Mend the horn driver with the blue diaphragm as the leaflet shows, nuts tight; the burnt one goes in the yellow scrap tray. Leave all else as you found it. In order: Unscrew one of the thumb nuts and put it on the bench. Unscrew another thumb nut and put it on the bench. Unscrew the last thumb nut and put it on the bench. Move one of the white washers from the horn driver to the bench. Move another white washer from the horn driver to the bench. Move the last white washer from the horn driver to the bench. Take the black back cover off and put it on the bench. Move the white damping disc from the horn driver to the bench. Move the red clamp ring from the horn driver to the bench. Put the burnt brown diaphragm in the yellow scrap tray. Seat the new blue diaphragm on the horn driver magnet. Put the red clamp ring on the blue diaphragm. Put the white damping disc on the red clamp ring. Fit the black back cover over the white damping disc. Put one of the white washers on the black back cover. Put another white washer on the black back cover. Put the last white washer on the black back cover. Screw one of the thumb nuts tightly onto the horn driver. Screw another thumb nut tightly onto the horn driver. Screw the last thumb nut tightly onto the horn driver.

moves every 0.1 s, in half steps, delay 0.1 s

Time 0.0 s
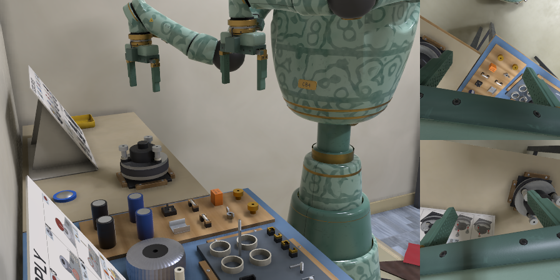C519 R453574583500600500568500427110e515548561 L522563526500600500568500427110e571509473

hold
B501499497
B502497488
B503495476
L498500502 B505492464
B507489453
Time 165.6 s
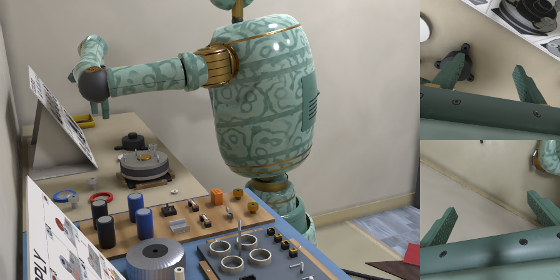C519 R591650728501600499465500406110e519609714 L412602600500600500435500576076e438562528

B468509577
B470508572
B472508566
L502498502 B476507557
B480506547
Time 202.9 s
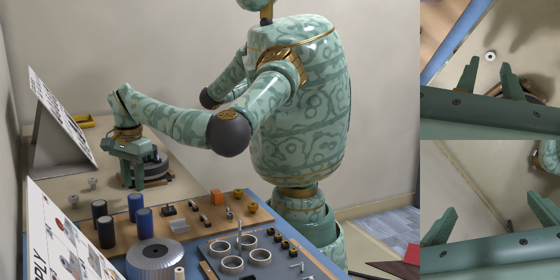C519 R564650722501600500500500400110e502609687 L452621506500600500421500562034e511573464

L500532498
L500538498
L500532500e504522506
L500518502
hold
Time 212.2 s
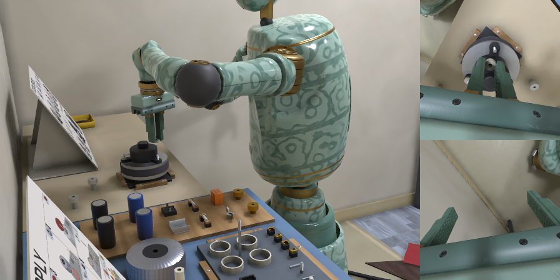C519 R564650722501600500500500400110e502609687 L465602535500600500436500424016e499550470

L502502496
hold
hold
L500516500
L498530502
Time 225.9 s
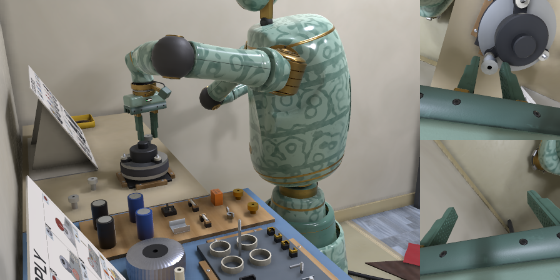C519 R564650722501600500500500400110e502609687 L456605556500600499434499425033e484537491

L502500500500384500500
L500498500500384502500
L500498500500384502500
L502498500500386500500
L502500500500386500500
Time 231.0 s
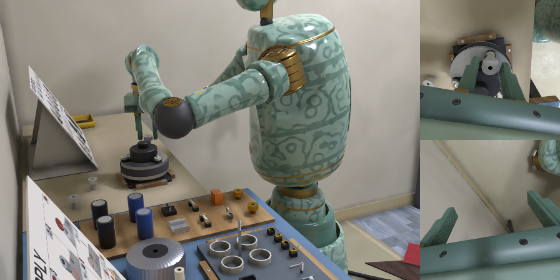C519 R564650722501600500500500400110e502609687 L456606555500600500600500510033e482571492

L502498500500390500500
L502500500500384500500
L500498500500384500500
L500498500500384500500
L500498500500386500500
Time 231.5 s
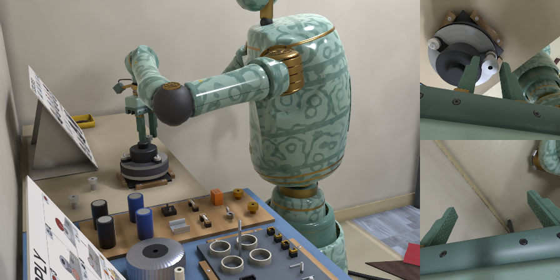C519 R564650722501600500500500400110e502609687 L456605555500600500552500586033e482564490

L502498500500384500500
L500498500500384502500
L500500500498384502500e500472498
L502500500500386500500
L502498500500386500500
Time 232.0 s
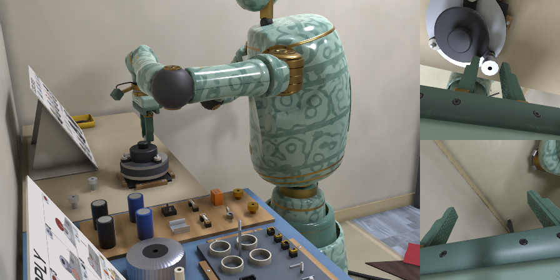C519 R564650722501600500500500400110e502609687 L456606556499600500442500581033e482553488

L502498498500384500500
L502498500500384500500
L500498500500386500500
L500498500500386500500
L500500500500384500500
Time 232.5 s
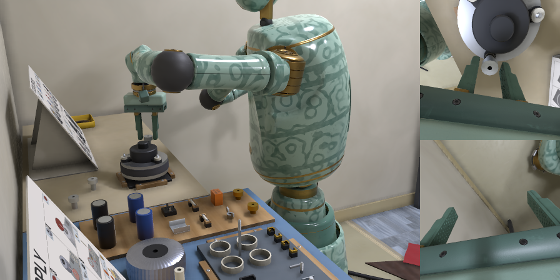C519 R564650722501600500500500400110e502609687 L456605556499600500401499489033e483544489

L500500500500384500500
L500498500500384500500
L502498500500386500500
L502498500500386500500
L502498500500384500500
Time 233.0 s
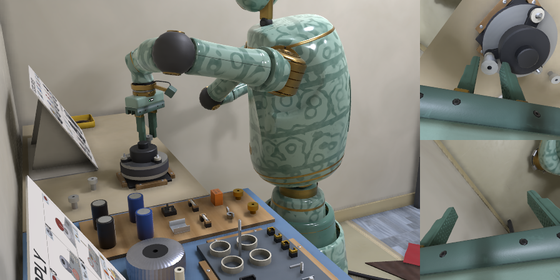C519 R564650722501600500500500400110e502609687 L456606556500600500460500408033e484534491

L500498500500384500500
L500500500500384500500
L500500500498384500500
L500498500498392500500
L500498500500432502500
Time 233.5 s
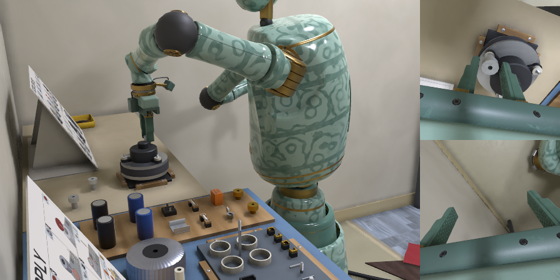C519 R564650722501600500500500400110e502609687 L456606556500600499560499420033e486524496

hold
L502500498
hold
L502498500500500500467
hold
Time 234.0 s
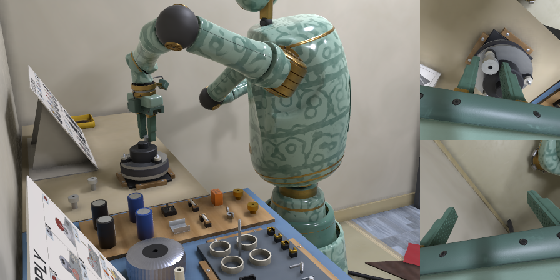C519 R564650722501600500500500400110e502609687 L456605556499600500568500427031e486523496

hold
hold
L500500500500508500500
L500500500500548498500
L502500500500590498500
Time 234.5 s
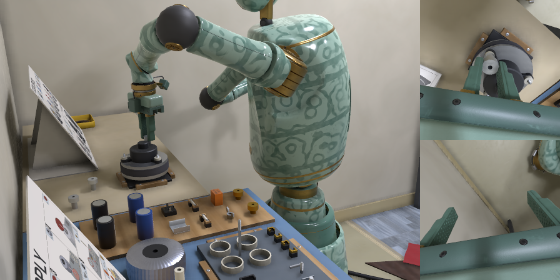C519 R564650722501600500500500400110e502609687 L456605556499600500557500418023e486525495

L502500500500610498500
L502500500500616498500
L502500500500616498500
L502500500500616498500
L502500498500616498500
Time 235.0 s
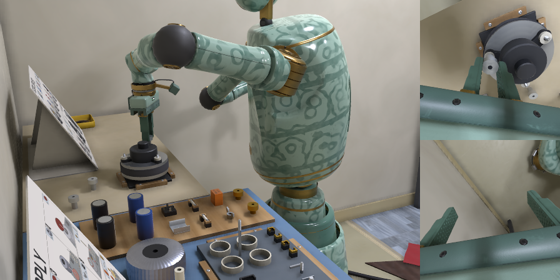C519 R564650722501600500500500400110e502609687 L456606556499600499458499409023e484535491

L502500498502614498500
L502498498502616498500
L502498498500616500500
L502498498500614500500
L500498498500616500500
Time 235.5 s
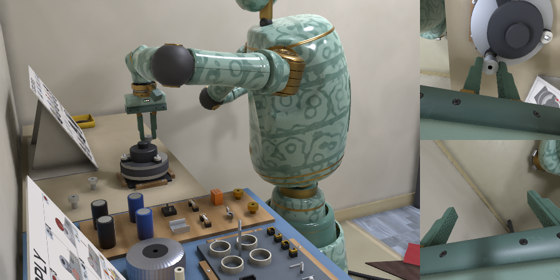C519 R564650722501600500500500400110e502609687 L456606556500600499400500491023e483544489

L500498498500616500500
L500498498500616498500
L500498498500616498500
L500498498502616500500
L500498498502616500500
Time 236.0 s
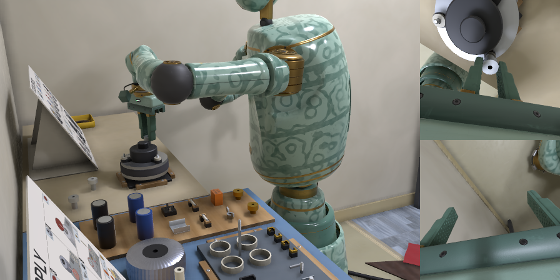C519 R564650722501600500500500400110e502609687 L456606556500600499444500583023e482553489

L500498498500614500500
L500498498500614500500
L500498498500616500500
L500498498500616500500
L500498500500616500500
